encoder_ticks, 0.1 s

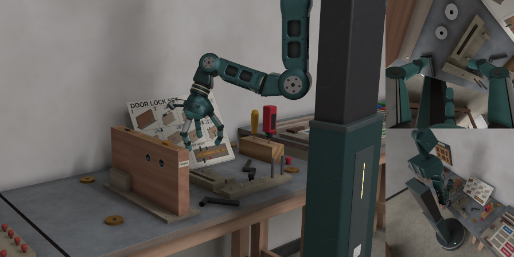R joints -23 -10 117 21 -89 122, 316 107 192, 5 -23 -97, -14 -97 22, 87, tips 0 -57 153, 43 25 153, -42 24 153. Torso joints 837. Base. Camera -689 1244 592, 66 -72 -23, -74 -68 0
1785,1931,3382,2288,1035,3439,87,0,-57,153,43,25,153,-42,24,153,837,0,0,2048

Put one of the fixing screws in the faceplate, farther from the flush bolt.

1864,1908,3289,2362,1011,3225,68,0,-49,153,32,19,153,-31,18,153,837,0,0,2048
